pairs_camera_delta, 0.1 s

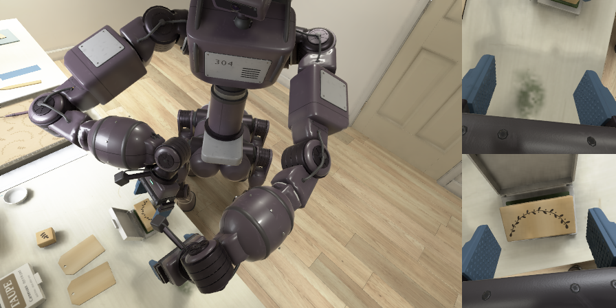R -218 134 689, -46 77 45, -61 -64 47, 94. L -132 233 592, -54 21 81, 70 -42 57, 85. Camera 696, 13 -66 -74

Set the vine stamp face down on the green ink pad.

R: position x=-9 y=-31 z=-18 rotation rx=+0.2 ry=+0.1 rz=+0.0 | L: position x=+0 y=+1 z=+0
